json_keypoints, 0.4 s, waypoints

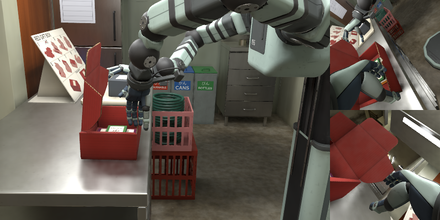R 572 -96 970, 66 26 -71, 65 27 71, 62, tips 12 2 105, 16 77 106, 4 76 105, -10 77 102. L 465 171 942, -5 20 -98, -29 94 20, 60, tips 13 -2 104, 18 -76 105, 3 -73 105, -10 -77 102. Base. Camera 435 972 1244, -3 -95 -31, -100 3 2
{"right": {"points": [493.1, -127.5, 1055.1, 545.4, -106.9, 941.5, 598.8, -85.2, 999.3], "thumb": [12.4, 2.2, 104.6], "index": [16.5, 76.7, 105.6], "middle": [3.6, 76.2, 105.4], "ring": [-10.5, 77.1, 102.4]}, "left": {"points": [471.0, 147.7, 1059.6, 453.6, 208.5, 950.1, 476.3, 133.9, 934.0], "thumb": [12.6, -2.3, 104.3], "index": [17.6, -76.5, 105.3], "middle": [3.5, -72.6, 104.5], "ring": [-10.4, -76.6, 102.1]}, "base": [0.0, 0.0, 0.000]}

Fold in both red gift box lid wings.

{"right": {"points": [470.0, -96.9, 1051.4, 522.2, -76.4, 937.8, 575.5, -54.3, 995.5], "thumb": [12.5, 2.6, 104.5], "index": [18.4, 76.6, 104.6], "middle": [3.6, 76.0, 105.4], "ring": [-10.5, 76.9, 102.4]}, "left": {"points": [471.2, 147.9, 1057.4, 453.0, 210.4, 948.5, 476.6, 133.0, 931.5], "thumb": [12.4, -2.3, 104.3], "middle": [3.3, -80.0, 105.5], "ring": [-10.0, -76.3, 102.0]}, "base": [-0.1, 0.1, 0.001]}
